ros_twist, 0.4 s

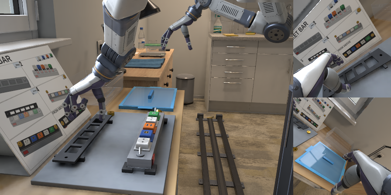R 309 -410 236, 0 0 -100, 100 0 0, 96, tips 15 -12 123, 21 106 124, 4 106 125, -13 107 122, -28 104 102. L 550 93 85, 0 0 -100, -100 2 0, 73, tips 15 -4 124, 24 -91 125, 6 -91 125, -10 -40 66, -21 -39 59. Base. Camera 275 823 368, 13 -95 -28, -99 -14 0

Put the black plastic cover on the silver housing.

right_twist: {linear: {x: 0.000, y: 0.000, z: 0.000}, angular: {x: 0.00, y: 0.00, z: 0.00}}
right_gripper: {position: 0.096}
right_thumb: {thumb_x: 0.000, thumb_y: 0.000, thumb_z: 0.000}
right_index: {index_x: 0.000, index_y: 0.000, index_z: 0.000}
right_middle: {middle_x: 0.000, middle_y: 0.000, middle_z: 0.000}
right_ring: {ring_x: 0.000, ring_y: 0.000, ring_z: 0.000}
right_little: {little_x: 0.000, little_y: 0.000, little_z: 0.000}
left_twist: {linear: {x: -0.001, y: -0.001, z: -0.098}, angular: {x: 0.00, y: 0.00, z: 0.00}}
left_gripper: {position: 0.070}
left_thumb: {thumb_x: -0.001, thumb_y: 0.008, thumb_z: -0.001}
left_index: {index_x: 0.000, index_y: 0.000, index_z: 0.000}
left_middle: {middle_x: 0.000, middle_y: 0.000, middle_z: 0.000}
left_ring: {ring_x: 0.000, ring_y: 0.000, ring_z: 0.000}
left_little: {little_x: -0.001, little_y: 0.000, little_z: 0.003}
cmd_vel: {linear: {x: 0.000, y: 0.000}, angular: {z: 0.000}}
